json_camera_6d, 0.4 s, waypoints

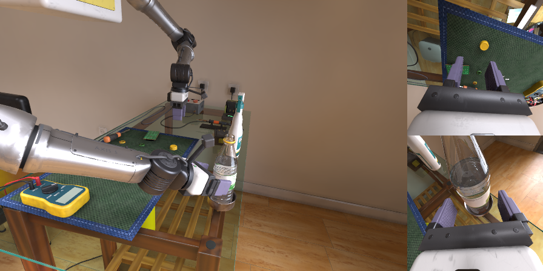R 26 114 566, 70 21 68, 60 35 -72, 84. L -105 -86 897, -8 92 38, -13 37 -92, 46. Base. Camera 421, 8 -92 -38
{"right": {"position": [0.026, 0.114, 0.566], "rotation": [0.395, -0.911, -0.117, 0.598, 0.352, -0.720], "gripper": 0.084}, "left": {"position": [-0.105, -0.086, 0.897], "rotation": [0.988, 0.127, -0.093, -0.134, 0.371, -0.919], "gripper": 0.046}, "base": [0.000, 0.000, 0.000]}

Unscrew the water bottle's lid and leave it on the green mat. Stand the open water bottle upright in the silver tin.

{"right": {"position": [-0.026, 0.100, 0.515], "rotation": [0.393, -0.912, -0.118, 0.599, 0.352, -0.719], "gripper": 0.084}, "left": {"position": [-0.105, -0.086, 0.896], "rotation": [0.988, 0.127, -0.093, -0.134, 0.371, -0.919], "gripper": 0.046}, "base": [0.000, 0.000, 0.000]}
